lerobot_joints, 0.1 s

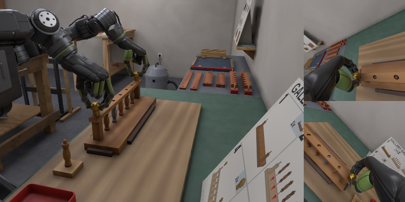R joints 127 42 -112 103 -93 65 -125, 528 -161 1004, -1 0 -100, 99 12 -1, 19, tips 16 30 124, 24 63 125, 6 64 125, -10 42 57, -22 41 51. L joints 111 36 -93 93 71 -90 77, 566 176 1003, 0 -1 -100, -93 -36 0, 20, tips 15 -29 124, 24 -64 125, 6 -64 125, -10 -41 57, -22 -41 51. Torso joints 299. Base. Camera 763 -738 1243, -14 92 -36, 99 15 0
{"right_j1.pos": 127.0, "right_j2.pos": 42.0, "right_j3.pos": -112.1, "right_j4.pos": 102.8, "right_j5.pos": -92.6, "right_j6.pos": 65.2, "right_j7.pos": -125.0, "right_grip.pos": 20, "right_thumb_x.pos": 16.4, "right_thumb_y.pos": 29.6, "right_thumb_z.pos": 124.2, "right_index_x.pos": 24.2, "right_index_y.pos": 63.2, "right_index_z.pos": 125.2, "right_middle_x.pos": 5.7, "right_middle_y.pos": 64.1, "right_middle_z.pos": 125.0, "right_ring_x.pos": -9.7, "right_ring_y.pos": 41.7, "right_ring_z.pos": 56.5, "right_little_x.pos": -21.8, "right_little_y.pos": 41.0, "right_little_z.pos": 51.5, "left_j1.pos": 110.5, "left_j2.pos": 35.9, "left_j3.pos": -92.7, "left_j4.pos": 93.2, "left_j5.pos": 70.8, "left_j6.pos": -90.1, "left_j7.pos": 76.9, "left_grip.pos": 21, "left_thumb_x.pos": 14.9, "left_thumb_y.pos": -29.2, "left_thumb_z.pos": 124.0, "left_index_x.pos": 23.7, "left_index_y.pos": -64.1, "left_index_z.pos": 125.1, "left_middle_x.pos": 6.3, "left_middle_y.pos": -64.3, "left_middle_z.pos": 124.6, "left_ring_x.pos": -9.6, "left_ring_y.pos": -41.3, "left_ring_z.pos": 56.9, "left_little_x.pos": -21.7, "left_little_y.pos": -41.4, "left_little_z.pos": 51.3, "t1.pos": 298.8, "forward.pos": 0.0, "left.pos": 0.0, "turn_left.pos": 0.0}

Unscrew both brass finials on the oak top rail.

{"right_j1.pos": 121.8, "right_j2.pos": 46.6, "right_j3.pos": -106.7, "right_j4.pos": 98.9, "right_j5.pos": -82.3, "right_j6.pos": 59.2, "right_j7.pos": -155.7, "right_grip.pos": 4, "right_thumb_x.pos": 14.4, "right_thumb_y.pos": 44.1, "right_thumb_z.pos": 119.7, "right_index_x.pos": 22.1, "right_index_y.pos": 56.3, "right_index_z.pos": 123.1, "right_middle_x.pos": 5.6, "right_middle_y.pos": 56.6, "right_middle_z.pos": 121.9, "right_ring_x.pos": -10.8, "right_ring_y.pos": 42.6, "right_ring_z.pos": 55.6, "right_little_x.pos": -21.6, "right_little_y.pos": 41.6, "right_little_z.pos": 50.8, "left_j1.pos": 111.3, "left_j2.pos": 28.7, "left_j3.pos": -94.8, "left_j4.pos": 86.9, "left_j5.pos": 71.1, "left_j6.pos": -101.7, "left_j7.pos": 95.6, "left_grip.pos": 5, "left_thumb_x.pos": 17.5, "left_thumb_y.pos": -49.2, "left_thumb_z.pos": 117.5, "left_index_x.pos": 22.7, "left_index_y.pos": -55.6, "left_index_z.pos": 122.6, "left_middle_x.pos": 5.8, "left_middle_y.pos": -55.8, "left_middle_z.pos": 121.6, "left_ring_x.pos": -10.6, "left_ring_y.pos": -42.2, "left_ring_z.pos": 56.3, "left_little_x.pos": -21.4, "left_little_y.pos": -41.4, "left_little_z.pos": 51.1, "t1.pos": 298.9, "forward.pos": 0.0, "left.pos": 0.1, "turn_left.pos": 0.0}
